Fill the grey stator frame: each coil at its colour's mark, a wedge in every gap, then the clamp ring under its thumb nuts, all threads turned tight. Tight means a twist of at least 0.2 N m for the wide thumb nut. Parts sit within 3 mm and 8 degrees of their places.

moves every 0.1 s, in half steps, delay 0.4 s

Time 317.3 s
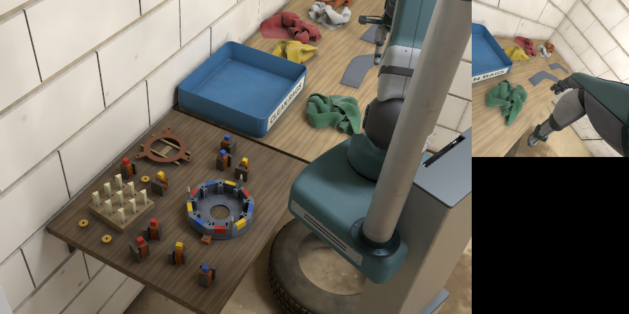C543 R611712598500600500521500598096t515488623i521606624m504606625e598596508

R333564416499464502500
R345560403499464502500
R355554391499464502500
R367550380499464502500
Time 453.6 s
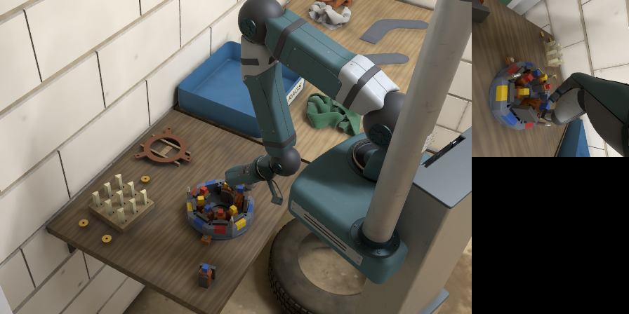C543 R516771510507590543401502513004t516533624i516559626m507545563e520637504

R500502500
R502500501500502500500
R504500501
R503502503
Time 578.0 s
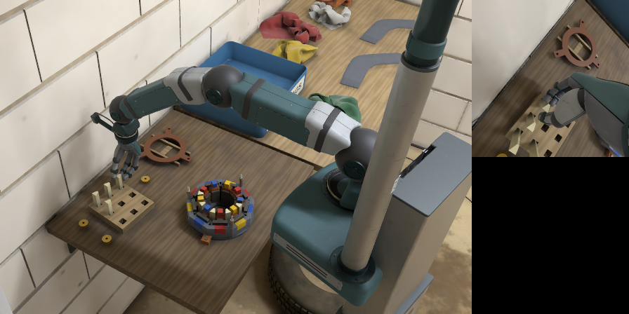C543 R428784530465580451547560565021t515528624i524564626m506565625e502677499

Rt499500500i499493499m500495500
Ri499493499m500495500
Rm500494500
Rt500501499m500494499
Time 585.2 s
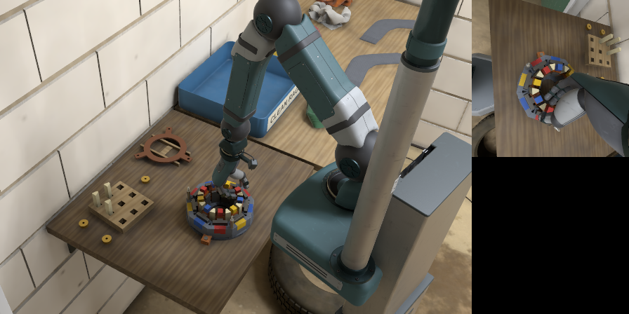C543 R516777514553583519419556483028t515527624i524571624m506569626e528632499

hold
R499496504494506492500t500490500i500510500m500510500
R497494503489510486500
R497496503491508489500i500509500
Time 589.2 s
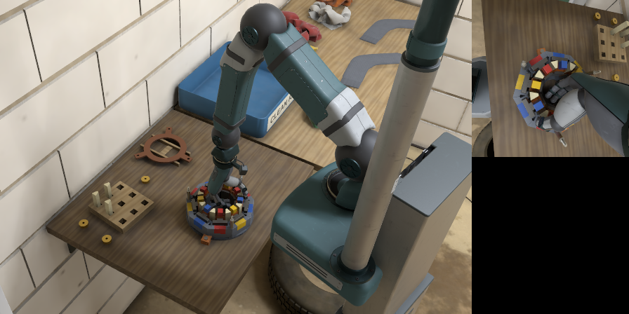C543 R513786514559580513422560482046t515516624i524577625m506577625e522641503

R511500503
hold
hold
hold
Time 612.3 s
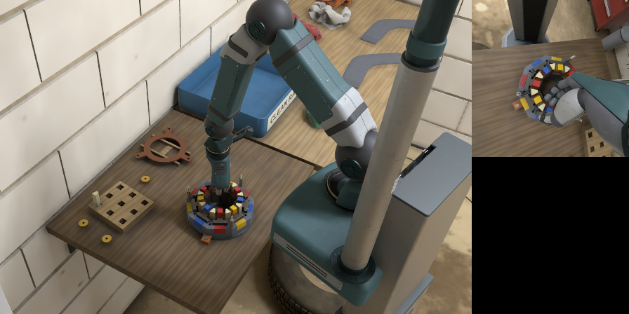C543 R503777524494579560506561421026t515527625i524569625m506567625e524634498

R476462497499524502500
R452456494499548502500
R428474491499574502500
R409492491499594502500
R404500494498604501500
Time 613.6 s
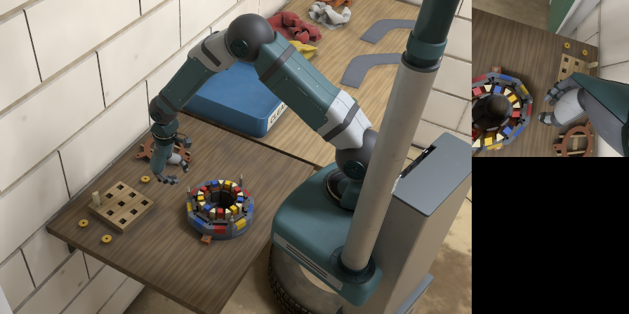C543 R471770519555581521424559474025t515527625i524567625m506567625e513643493

R422500495497614503500
R425500494497612503500
R426512490497612503500
R426534490497612503500
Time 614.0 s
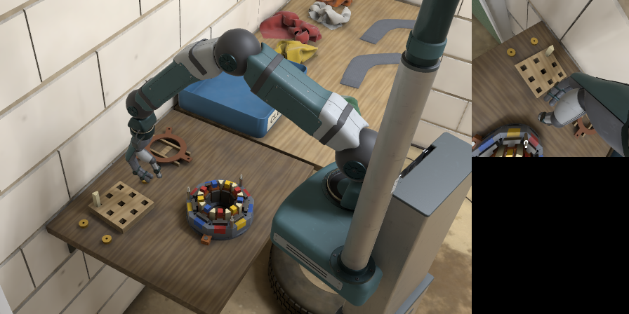C543 R453770517551581473428558538025t515527625i524567625m506567625e508652494

R426538488497610503500
R427524484497606503500
R438508485497592503500
R453502488499568504500
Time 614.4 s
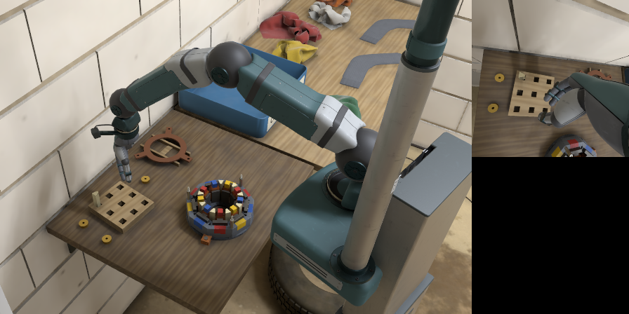C543 R435770515514581443477559578025t515527625i524567625m506567625e504660493

R473500494499540502500
hold
R498500499500504500500
hold
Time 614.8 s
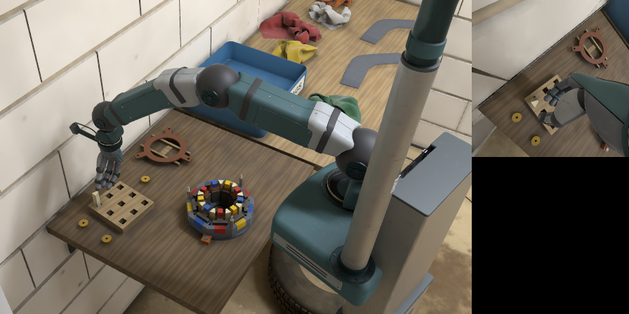C543 R418776512470580448535560572025t515527625i524567625m506567625e499672490

hold
hold
R499506502
R501514502500498500500
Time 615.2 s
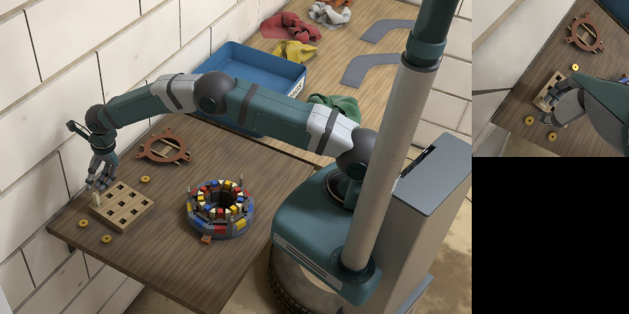C543 R414776511460579454547561564025t515527625i524567625m506567625e498674488

R501526502
R499534502
R500532500
R500522500t500505500i500495500m500495500
R501510502
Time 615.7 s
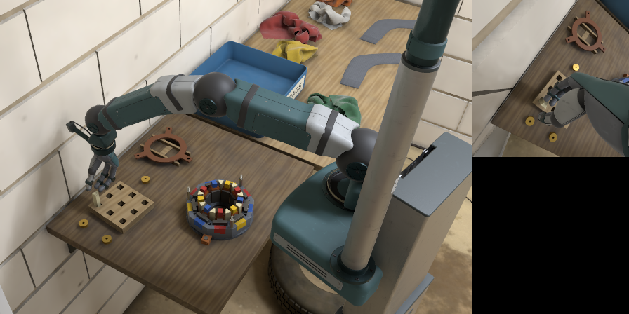C543 R414777512460579453546561564025t515527625i524567625m506567625e498676489

R503504503t500505500i500495500m500495500
R503500503t500505500i500495500m500495500
Rt499505500i500495500m500495500
Rt499500500i500495500m500495500
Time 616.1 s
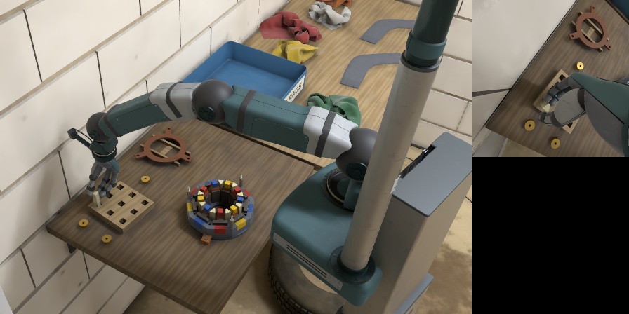C543 R414783512461579453546561564023t516528625i524566625m506566625e497681489

Ri500494500m500494500
Ri500494499m500494499
Ri500493499m500493499
R500500500t500506499i499498499m500498499
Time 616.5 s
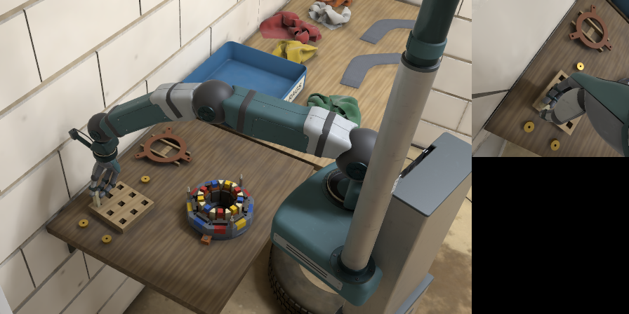C543 R415784512460579453546561564012t516533625i524560626m506560626e497681489

Rt500508498i499498499m500499499
R500498500
R500492500
R500482500m500498499
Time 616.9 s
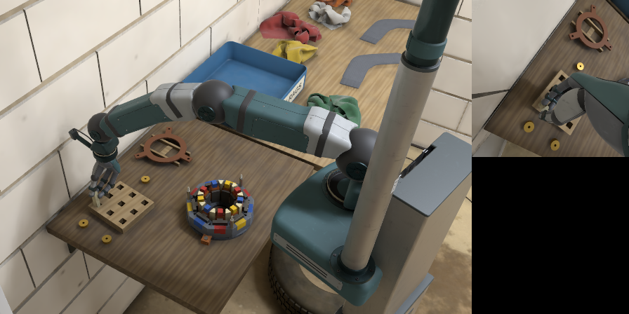C543 R415784512460579453546561564010t515530625i525555626m506555626e497681489

R500472500
R502466501500498500500
R508462502500484500500
R519454506502466501500
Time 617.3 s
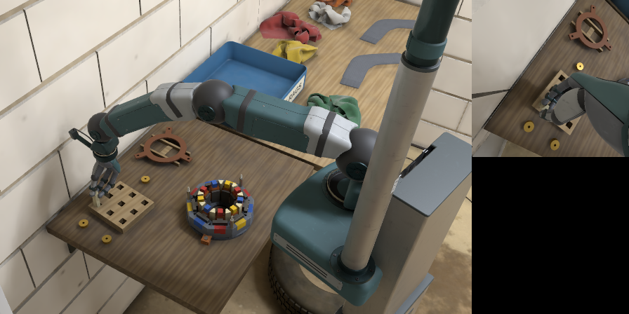C543 R415783512460579453546561564008t516532625i524556626m506555626e497680489

R533430510502438499500
R545412511503412497500
R550424513503398497500
R553452510503396497500
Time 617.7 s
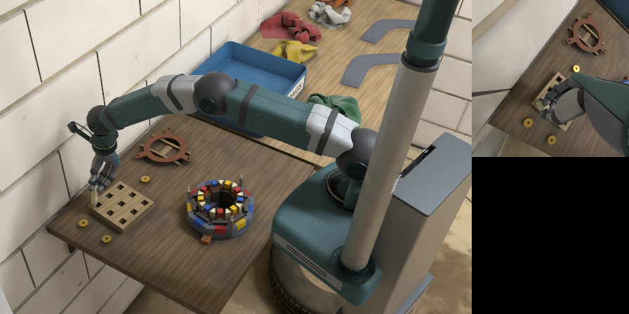C543 R415777512462579452543561566007t515533624i524556626m506555625e498674489

R552478507503394497500
R551492505503390497500
R553498504503388497500
R556500502503390497500
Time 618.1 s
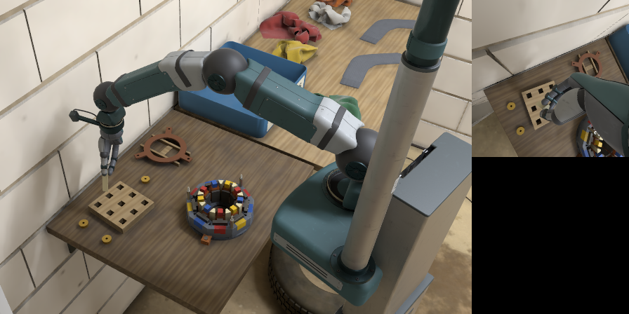C543 R425761514495581441501559581007t515533624i524556626m506555625e503660491

R556500500503388497500
R559500499501388496500
R561500500501388496500
R563500498501388498500
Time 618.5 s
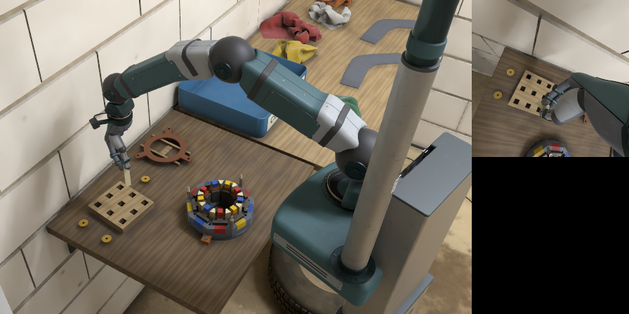C543 R438758516539582457444558559007t515533624i524556626m506555625e506654492

R568500497501386498500
R570498498501388498500
R571498501501390498500
R572500503501390498500
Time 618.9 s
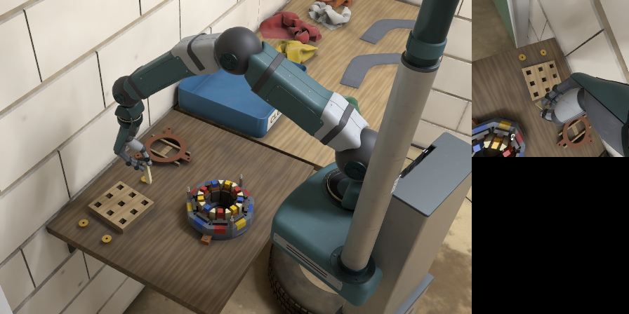C543 R451758518559581500419559501007t515533624i524556626m506555625e509647491

R574500506501392498500
R573500507501394498500
R572500509499398498500
R574502512499400496500
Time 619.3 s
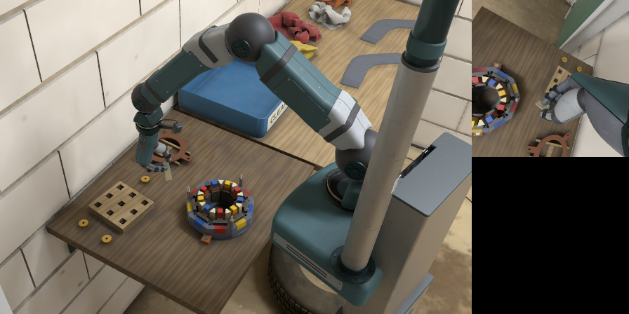C543 R465758519540580544443560443007t515533624i524556626m506555625e515638488

R573512514499402498500
R569522513501408498500
R552528509500430500500
R533528508500454500500
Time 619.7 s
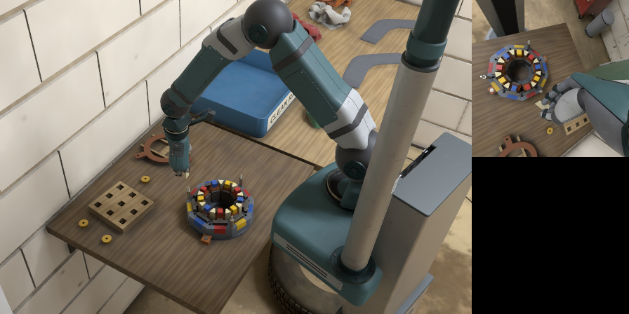C543 R479758521499579561500561421007t515534624i524556626m506555625e523629488

R515524505499476498500
R506516502
R500510500
R500508500
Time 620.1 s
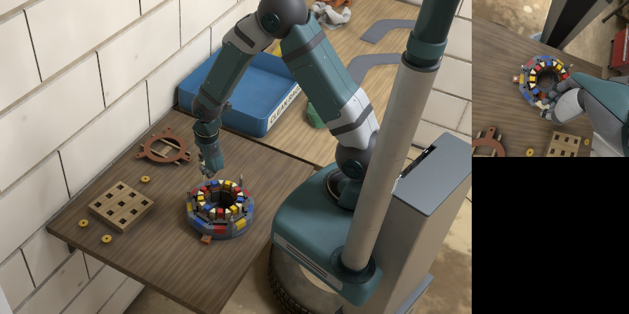C543 R491762523464579549547561436007t515534624i524556626m506555625e529626491

hold
hold
hold
hold
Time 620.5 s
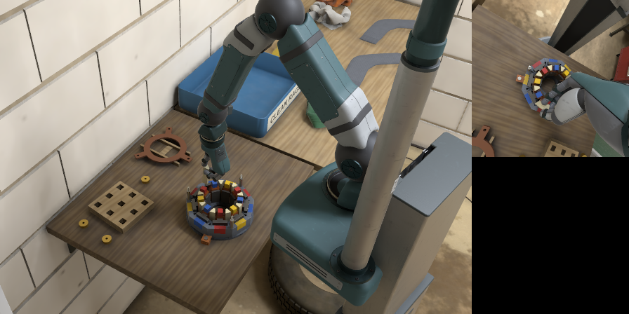C543 R493766524459580544555560441007t515534624i524556626m506555625e528628493

hold
R494502498497506495500
R490504497495510490500
R492508498494508492500
R499514498
R503514497500500500500
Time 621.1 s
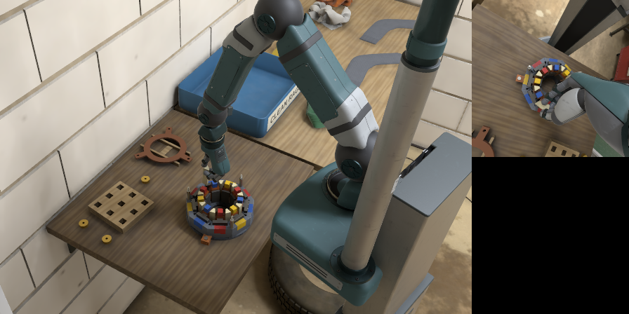C543 R493767524460580544554559441007t515534624i524556626m506555625e528628493

R503514497
R506512493
R509508490
R509506490500498500500
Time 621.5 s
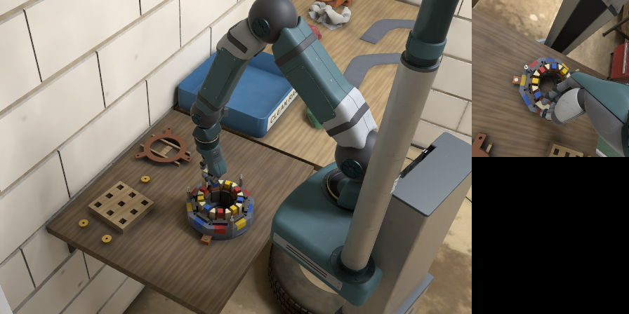C543 R492769523466583543554555437007t515534624i524556626m506555625e525631494

R506506493
R503512497
R500516500
R499522504
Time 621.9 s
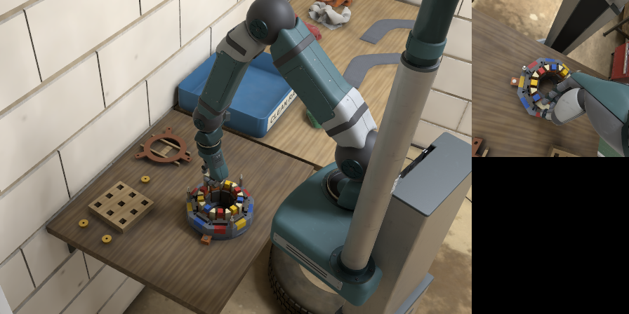C543 R493771521466583543554555437007t515534624i524556626m506555625e524632494

R498524508500502500500
R498516506
hold
hold
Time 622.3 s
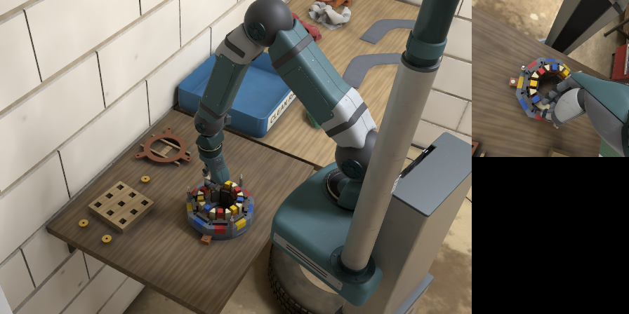C543 R494774521465583543555555437007t515534624i524556626m506555625e523633495

hold
hold
Rt501502499i499500499m500502499
Rt500497500i500506500m500507500
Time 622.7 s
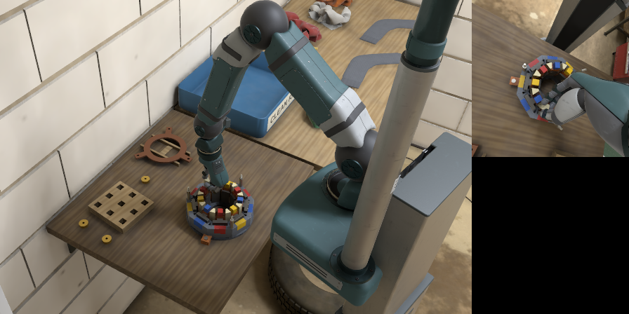C543 R494777522466583543554555437007t515534624i524556626m506555625e521636496

R499500502t500493500i501511500m500511500
Ri500510500m500510501
R500500500i500508499m500508500
Ri499506500m500507500
hold
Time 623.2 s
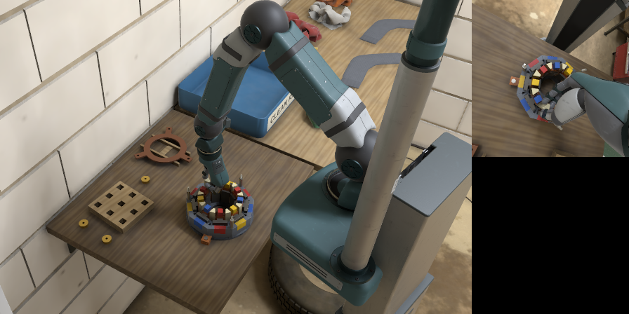C543 R494777522466583543554555437011t515533624i524559625m506559625e521636496

Ri500500501m501505501
R503500497i500498500m501504502
R506498493i500498500
Rm500499501
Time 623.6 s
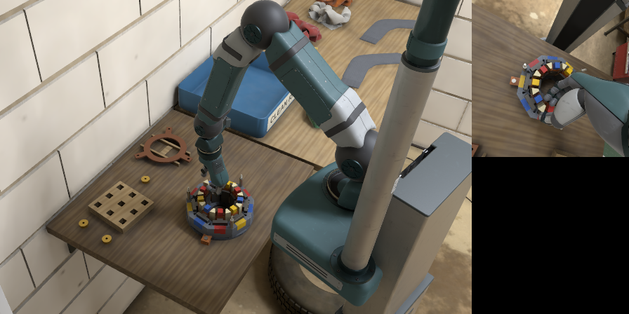C543 R494777522466583543554555437026t515527624i524569625m506567624e522636496

Rm500497500
R500500500m499496499
hold
R501498498m500499500
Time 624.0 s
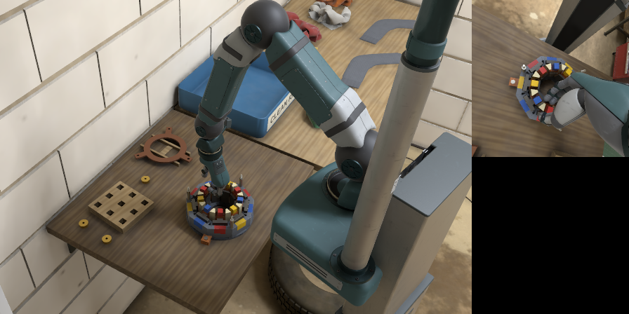C543 R494777521466583543554555437027t515527624i524567625m507571626e522635496

R500486500
R500474500
R500468500
R500468500
R500480500
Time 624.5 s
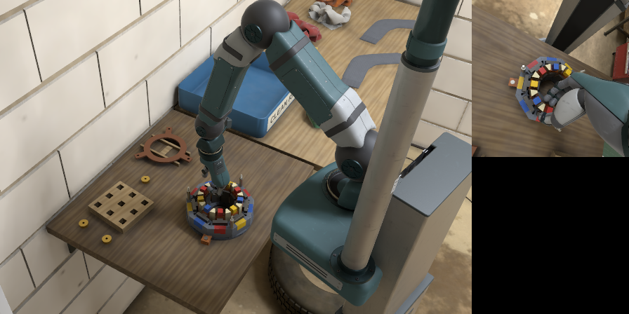C543 R494776521466583543554555437025t515527624i524567625m506567625e522635496

hold
hold
hold
Rt500496501i500505502m499496498
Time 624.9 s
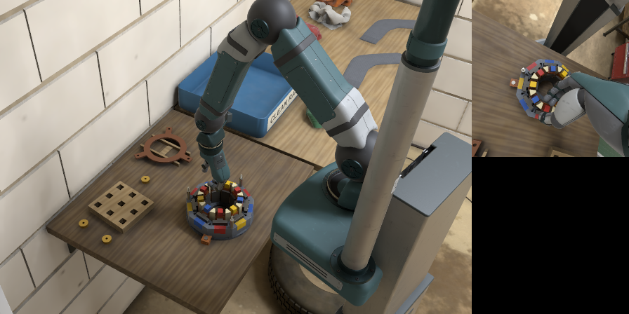C543 R494770521465583543554556437025t515527624i524567625m507567625e525631494

Rt500484503i498518503m498484486
Rt500472501i497530501m499479469
Rt501468498i494530497m500482458
Rt500475496i494521495m501492465
Rt500486497i494510497m501497483
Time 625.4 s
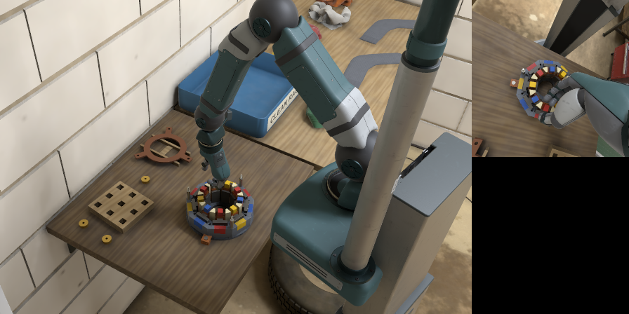C543 R494770521466583543554555437028t515525625i524570626m506565624e525630493

Ri497506498m501499494
Rm500500496
hold
hold
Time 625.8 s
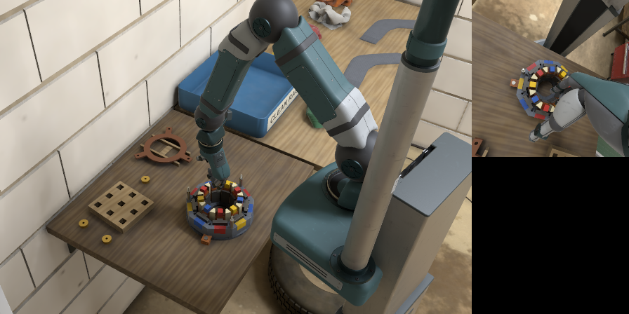C543 R494770521466583543554555437066t515491624i517600626m506544579e525630493

hold
Re494498505
R500502500e489496507
Re486494511
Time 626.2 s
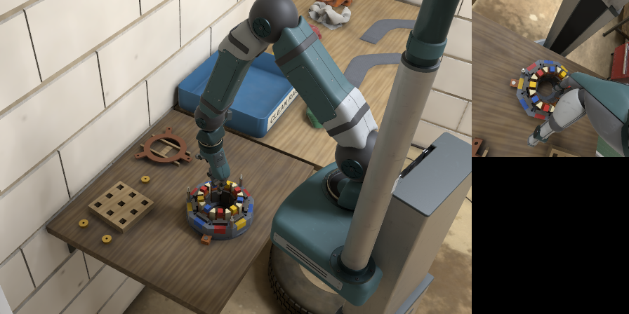C543 R494770521466583543554555437071t515488623i515606624m506543574e525630493

Re484494510
Re484492512
Re481492513
Re479492515
Re479492515
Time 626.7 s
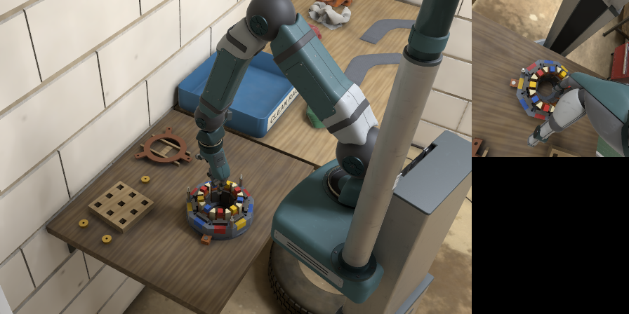C543 R494770521466583543554555437071t515488623i515606624m506543574e524629495

Re479492515
Re481492513
Re481494513
Re482494511
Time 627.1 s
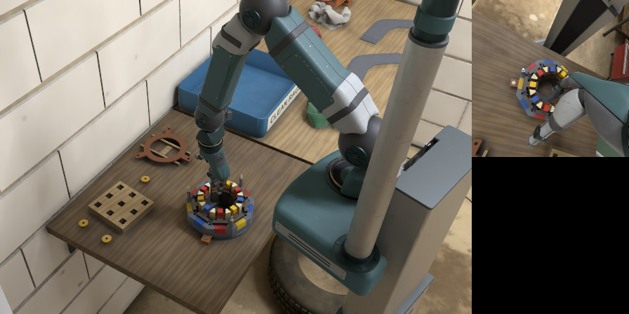C543 R494770521466583543554555437071t515488623i515606624m506543574e520628497

Re484494512
Re484494510
Re487494509
R502498501e489496507
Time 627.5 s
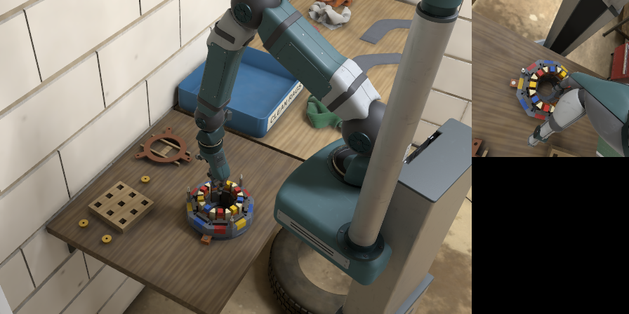C543 R494770521466583543554555437071t515488623i515606624m506543574e516626500

Re492496506
Re494496505
Re495498503
hold
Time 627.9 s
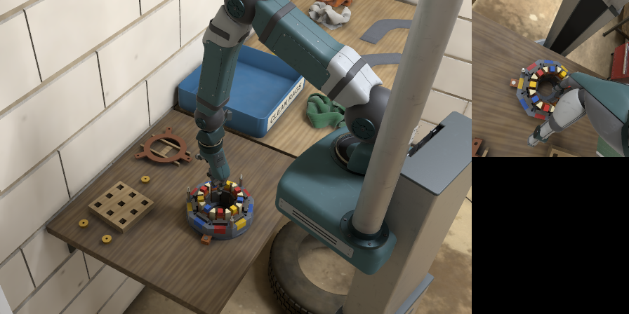C543 R494770521466583543554555437071t515488623i515606624m506543574e512625502

hold
hold
hold
R494484507501514502500t501511502i500494502
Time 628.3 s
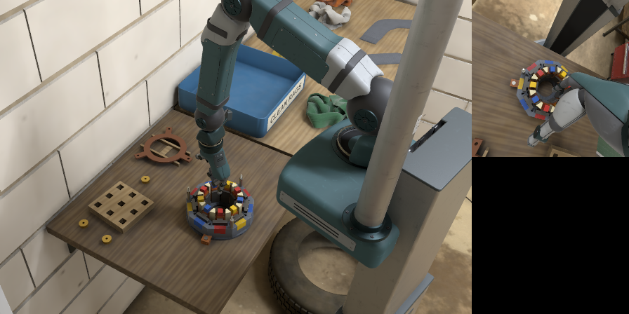C543 R494770521466583543554555437071t515488623i515606624m506543574e511624503

R485472514505534506500t501516501i500489501
R475480526509560511500t500515501i500488501
R468494538509582517500t500510500i500489500
R461500547510594522500t500512500i500489500
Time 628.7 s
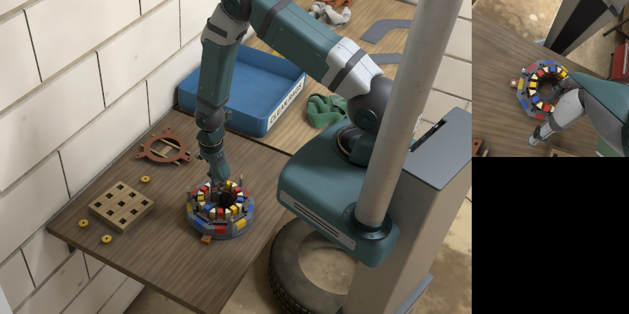C543 R494770521466583544554556436071t515488623i515605624m506543574e511624503

R458502548505600525500t500513500i500488500
R460500550503600526500t500512500i500488500
R459498552500600529500t500510500i500488500
R460498555496602532500t500509500i500488500
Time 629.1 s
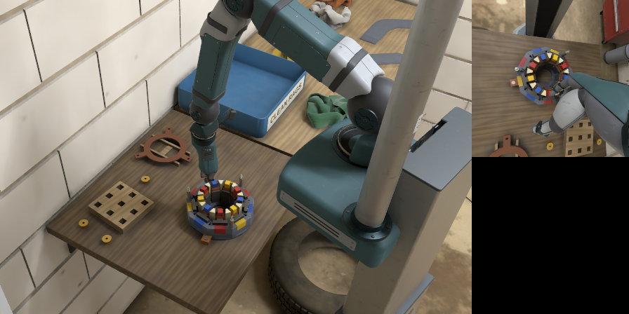C543 R489766528484577561513563424047t515505625i515591625m506543574e512622503

R462498555494602534500t500505499i500492499m500500499
R464496558493600538500t500501500i500496500m501500500
R464496558490600539500t500506499i500493499
R468502557487598542500t501518495i502482495m500500498
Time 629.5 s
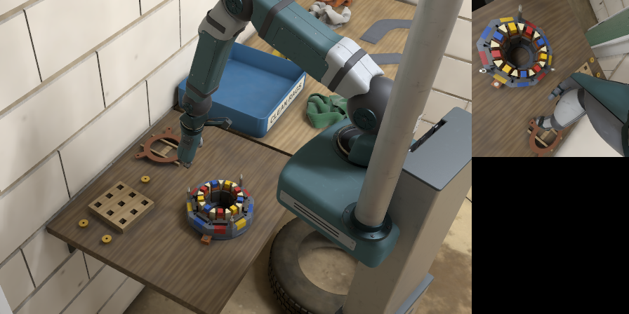C543 R482766539516577562448560439025t516519625i515576626m506543574e512625506

R470512558484596545500t500505499i500495499m499500500
R472536558484596547500t499496501i499506501m500500501
R476562558481592549500t499490503m500500502
R481580551482582547500
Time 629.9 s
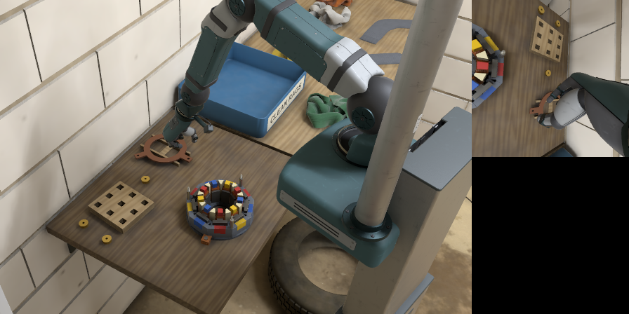C543 R475766551532587537408538492015t515525624i516567625m507543574e514629511

R485584542485566542500
R492570525492540527500
R499548510498518514500
R499524502
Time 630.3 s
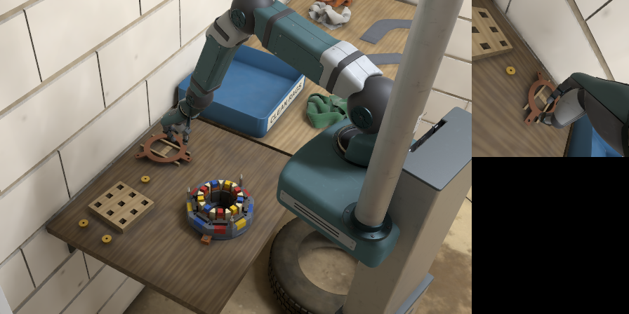C543 R469775562516599507415510552015t515526624i515568625m506543574e516640517

R500508500
hold
hold
hold
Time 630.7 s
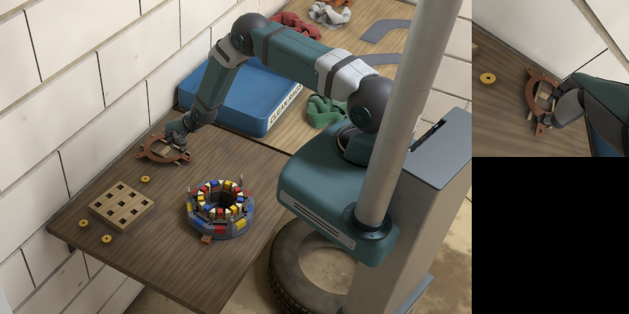C543 R466788566499600499431500572017t515524625i515569625m506543574e517656521

R502508501
R504516501
R502526501
R500530500
R500528500
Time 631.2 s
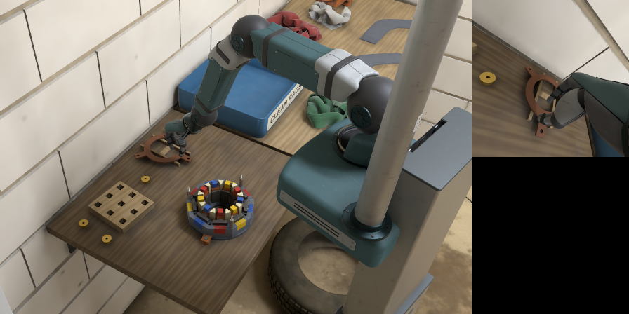C543 R466789566499600500430500572017t515524625i515569625m506543574e517657521

R502520501
R502510501
hold
hold
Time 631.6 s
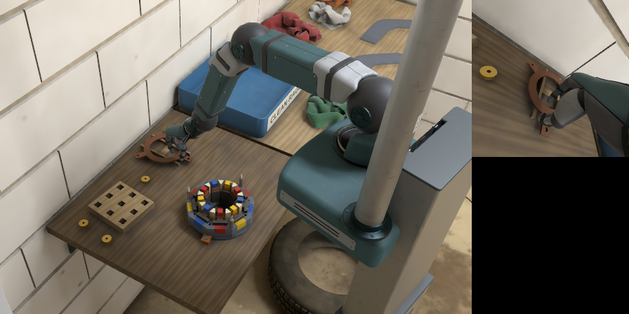C543 R467794566500600500430500572017t515524625i515569625m506543574e517662521

Rt500507499i500496500
hold
Rt500506500
Rt500504500i500496500
Rt500503500i500496500
